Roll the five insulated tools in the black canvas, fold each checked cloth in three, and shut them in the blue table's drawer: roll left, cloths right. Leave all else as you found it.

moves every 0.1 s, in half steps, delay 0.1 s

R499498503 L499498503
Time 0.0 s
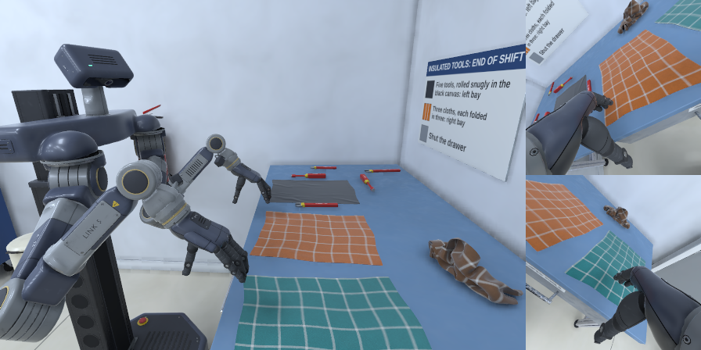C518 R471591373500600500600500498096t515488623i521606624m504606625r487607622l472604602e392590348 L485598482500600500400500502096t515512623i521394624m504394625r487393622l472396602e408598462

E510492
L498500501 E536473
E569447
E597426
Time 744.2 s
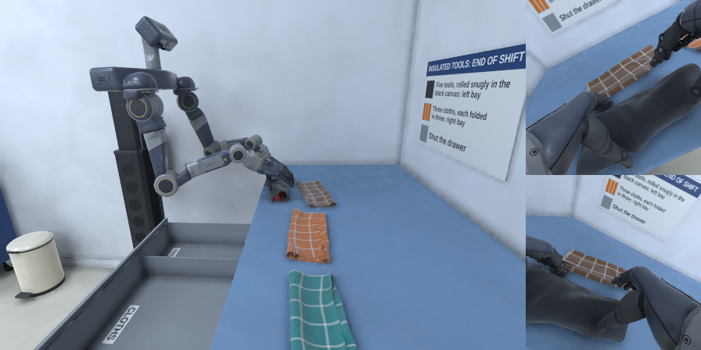C518 R513603535530593523595472490080t515500626i521594627m504596625r487596622l472597606e401589512 L514613570501596474401504510096t515512623i521395624m504395625r487394622l472396602e426584633

R488496501499500492500t500500499i500496498m500495500r500496500l500496502 L500496498501500506500t501500500i500500501m500500501r500501500
R484498502499500492500t500504500i500500499m500496500r500496500l500496502 L498494498501500506500t500499501i500502501m500502501r500502500l500502501
R482498500499500492500t500504500i500497500m500497500r500496500l500496501 L498494500501500506500t500501500i500501500m500500501r500499500l500499500
R482500502499500494500t499504500i500496500m500497500r500497500l500497501 L500494500500500504500m500500499r500499500l500499500
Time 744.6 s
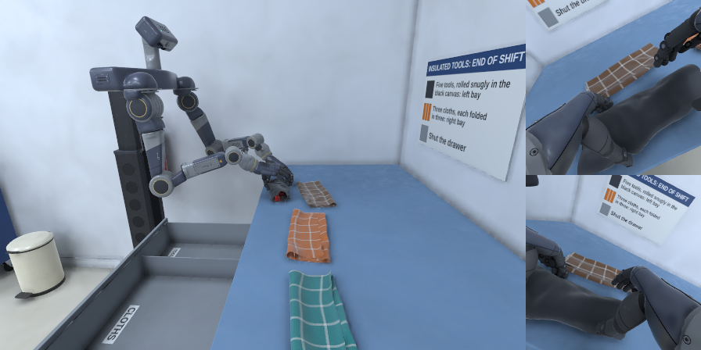C518 R511602535536591522593466491076t516500625i521591626m504590625r487591622l472592608e396589512 L514612569497596474401500510096t515511623i521397625m504396626r487396622l472397603e429582634

R488500501500502496500t499504500 L500496502502500504500m500499499
R490500501500500496500t500504500 Li500496499
Rt500502500m500499500 L498498500
Rt500507500i500496500m500497500
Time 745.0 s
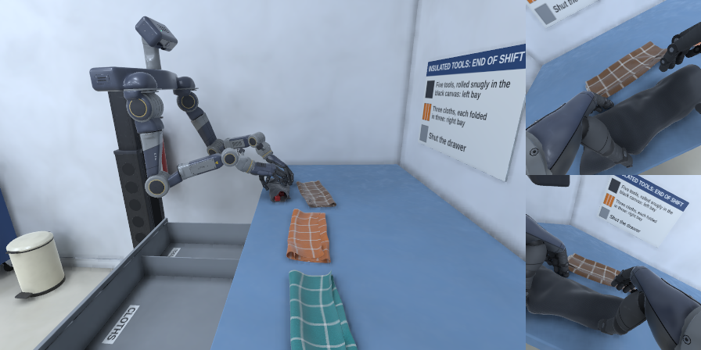C518 R509602535539590522592463491068t515505625i521587626m504587625r487588622l473588610e391590513 L514612570495597475401497510096t515511623i521398626m504395625r487395622l472397603e431581634

Rt500499500i500501500m500500499
Rt500500499i500501500m500501500
Rt500498500
hold
R496498500
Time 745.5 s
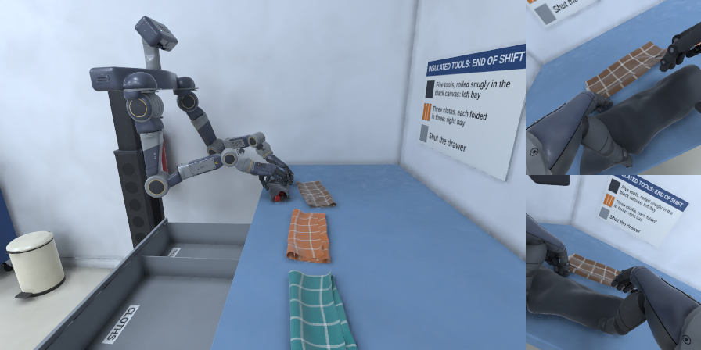C518 R509602535539590522592463491066t515506624i521587626m504587625r487588622l473588610e391590513 L514612570495597475401497510096t515511623i521396625m504395625r487395622l472397603e431581634

R496500500
R494500501
R494502501
R492502501
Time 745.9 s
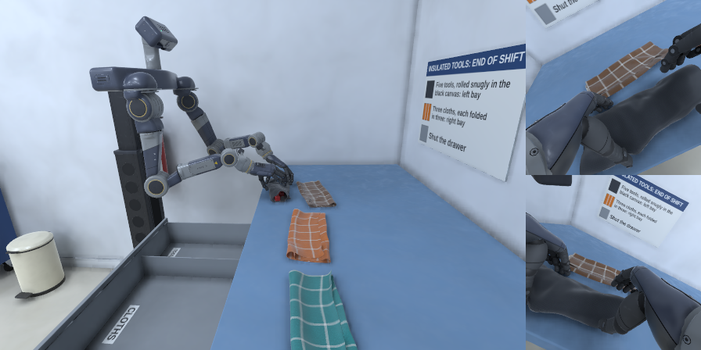C518 R508602535539590522592463491067t515506625i521587626m504588625r487588622l473588610e391590513 L514612570495597475401497510096t515511623i521396625m504395625r487395622l472397603e431581634

R492504501t500505500i500498500m500498500
R492504501t500499500i500501500m500499500
R492504501t500499500i500501500
R494504501t500499500i500501500m500501500
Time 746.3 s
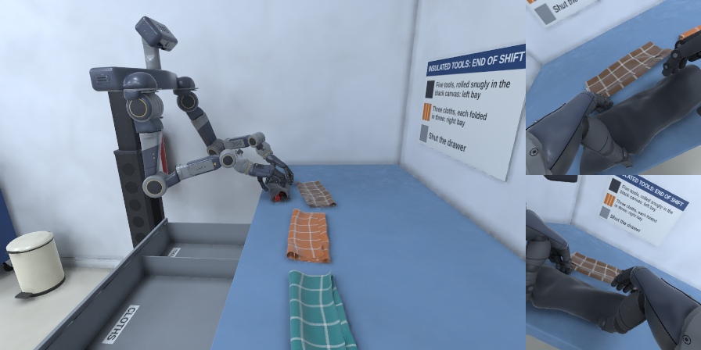C518 R507604535538590522592463491065t515507625i521587626m504586625r487588622l473588610e389590513 L514612570495597475401497510096t515511623i521396625m504395625r487395622l472397603e431581634

R496506500
R496508500
R496506498
R498506498
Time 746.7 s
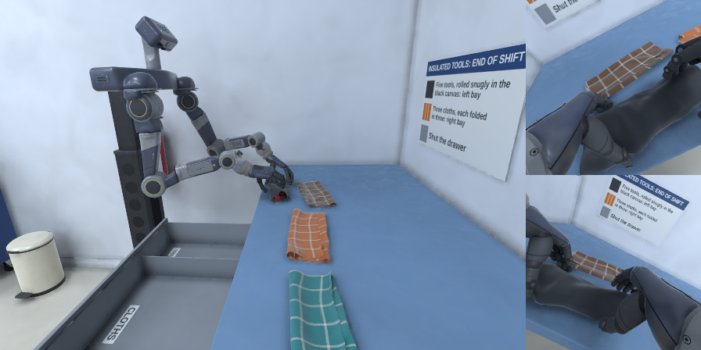C518 R506605536539590522592463491066t515507625i521587626m504587625r487588622l473588609e388590513 L514612570495597475401497510096t515511623i521396625m504395625r487395622l472397603e431581634

R498508500
R498508500
R498508500r500499500
R496510500
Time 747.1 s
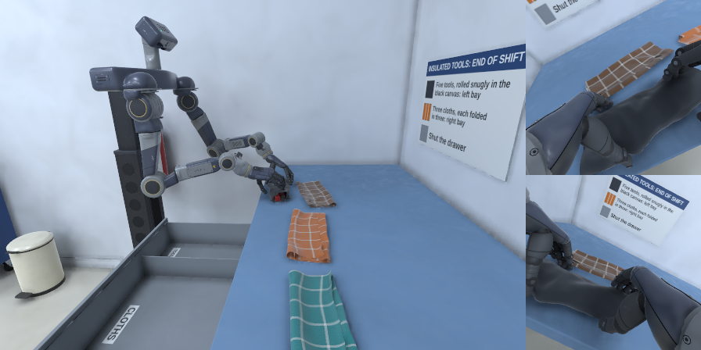C518 R506607535539589522592462491066t515507625i521587626m504587625r487589622l473588609e387590513 L514612570495597475401497510096t515511623i521396625m504395625r487395622l472397603e431581634

R496512500
R498512500
R498512502m500499500r500498500
R498512502
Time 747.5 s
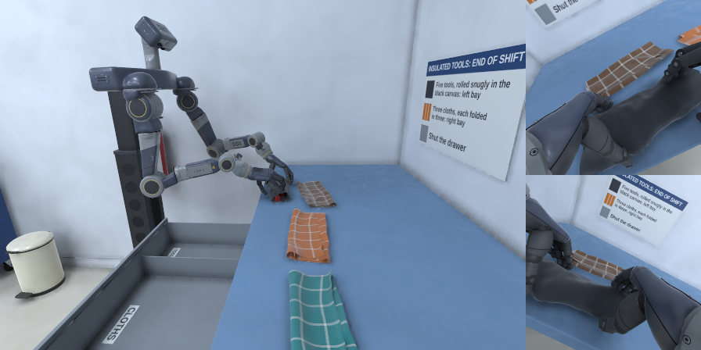C518 R506607535540589522592461491066t515507625i521587626m504588625r488589621l473588609e387590513 L514612570495597475401498510096t515511623i521396625m504395625r487395622l472397603e431581634

Rm500498500
Rr500498501
Rr500497501
hold
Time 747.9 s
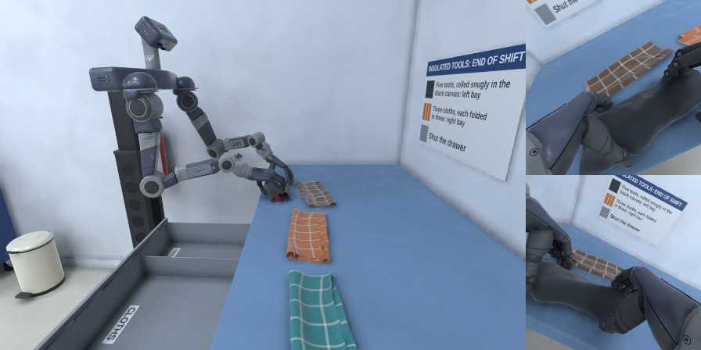C518 R506607535540589521591461491066t515507625i521587626m504588625r488589621l473588609e387590513 L514612570495597475401498510096t515511623i521396625m504395625r487395622l472397603e431581634

Rm499498500
Rm499497500
hold
hold
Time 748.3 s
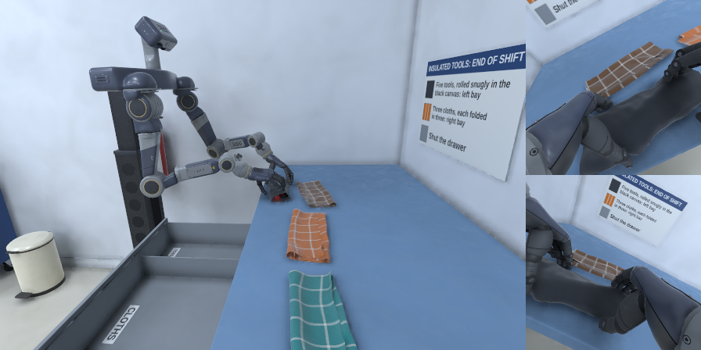C518 R506607535540589521591461491066t515507625i521587626m504588625r487588622l473588609e387590513 L514612570495597475401498510096t515511623i521396625m504395625r487395622l472397603e431581634

R496508502
R496502502t500499500m500498501
R498496502
R500490500i500501500m500500501r500499500l500502499
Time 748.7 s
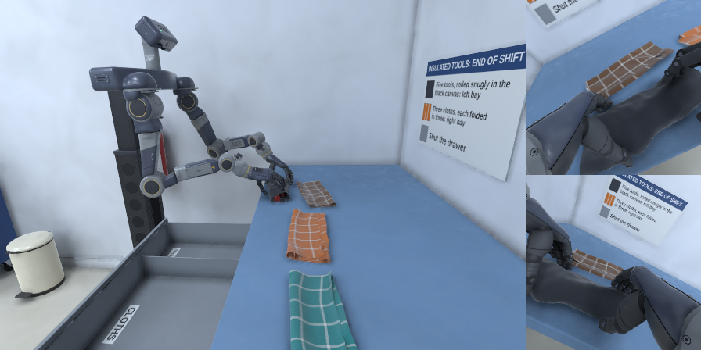C518 R506607535540589521592461491065t515506625i521587626m504586626r487587622l473588609e387590513 L514612570495597475401497510096t515511623i521396625m504395625r487395622l472397603e431581634

R502486500m500501500
R502484498t500497500i500503500m500504500r500503500l499504499
R504488498500500502500r500504500l499505498
R508494497501500506500t500495500i500504500m500505500r500506500l499507498
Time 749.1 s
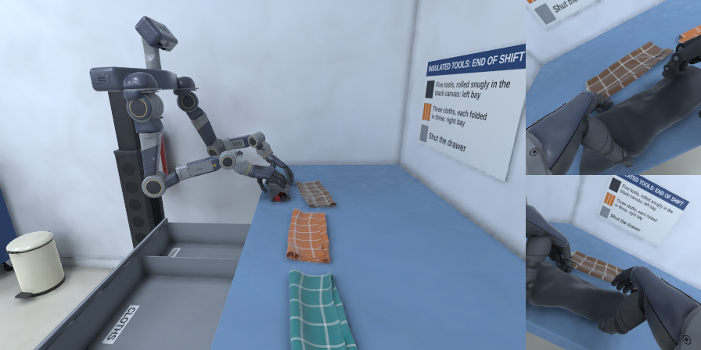C518 R507605535538590522592463491069t515505625i521589626m504588626r487588622l473589609e388590513 L514612570495597475401497510096t515511623i521396625m504395625r487395622l472397603e431581634

R512498499501500510500
R514498497501500510500t500495500i500504500m500505500r500505500l499506498
R512498497501500510500i500503500
R512498497501500508500t500496500i500505500m500505500r500505500l500505498
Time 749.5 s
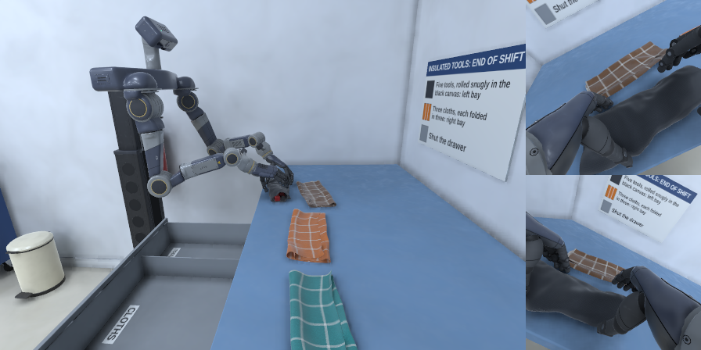C518 R510604534532592523595469490080t515499625i521594626m504594626r487595622l472595607e394590512 L514612570495597475401497510096t515511623i521396625m504395625r487395622l472397603e431581634

R510498499501500508500
R508500499501500510500t500498500
R506502499501500510500 L498498500500500498500
R502504500501500510500m500501500r500501500l500501500 L498500500500500496500i500499500
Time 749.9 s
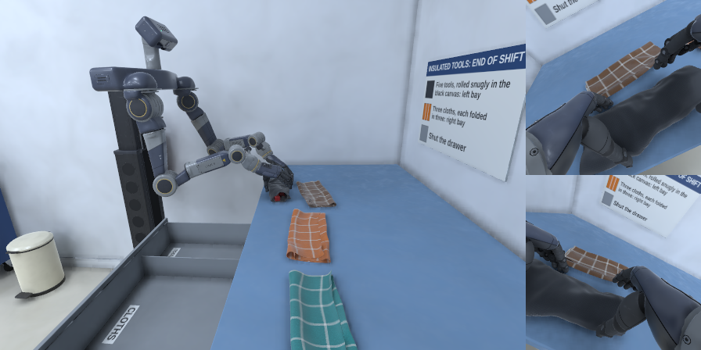C518 R512605534525594523597476490088t515495625i521598626m504598626r487599622l473598606e400589512 L514612570495597475401498510096t515511623i521396625m504395625r487395622l472397603e431581634

R500508500501500512500 L498500498500500496500
R500514500501500512500t500499500i500501500 L498500500500500496500t500501500m500499501r500499500l500499500
R500520500501500512500 L498502500499500494500
R500524500501500512500 L498504500499500494500i500499500m500499500
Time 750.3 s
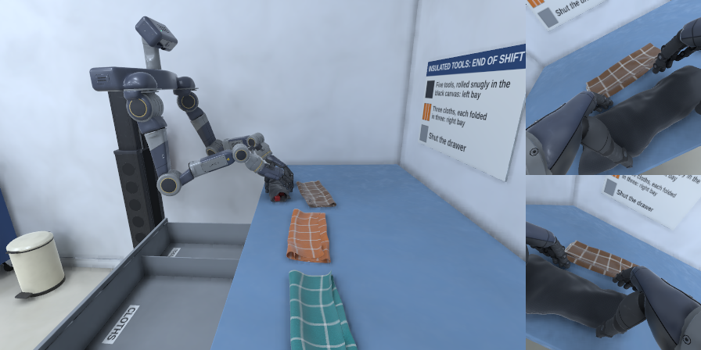C518 R512607534517596524598485490089t514495625i521599626m504598626r487599622l473597606e404588511 L514612570498597475401501511096t515512623i521395624m504394625r487394622l472396602e429582634

R502524500501500512500 L498504500500500496500
R500522498501500510500t501501500m500501499l499502499 L498502500500500496500
R500514500501500506500t501505501i500498500m500500499 L498502500
R500508500500500504500t500501500i500499500
